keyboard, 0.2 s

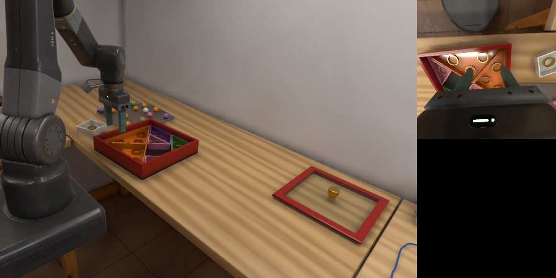R -277 432 933, 1 100 0, -76 1 65, 63. Base. Camera 538, 4 44 90, 100 -9 0

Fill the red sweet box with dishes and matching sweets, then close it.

> a39 r1 w43 e1 x17
